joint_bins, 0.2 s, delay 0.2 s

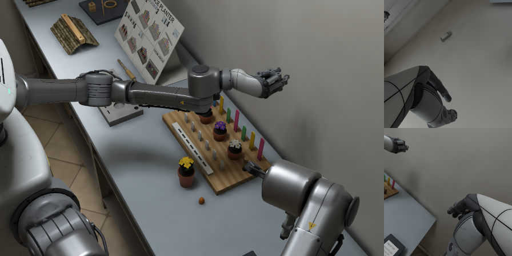R joints -1 101 23 105 -86 73 -160, 496 -460 514, 0 0 -100, 100 0 0, 104, tips 9 -10 133, 25 112 135, 7 113 135, -11 113 131. L joints 55 20 -49 77 -24 -14 -14, 836 -69 444, 100 -6 7, 6 100 -5, 9, tips 16 -33 134, 17 -68 135, 7 -47 81, -11 -43 72. Torso joints 892. Base. Camera -15 -723 1327, 43 53 -73, 79 -61 2

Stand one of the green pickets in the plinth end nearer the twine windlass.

128 128 128 128 128 128 128 255 128 128 128 128 128 128 128 128 128 128 128 128 119 141 135 142 168 82 176 21 128 128 128 128 128 128 128 128 128 128 128 128 128 128 128 128
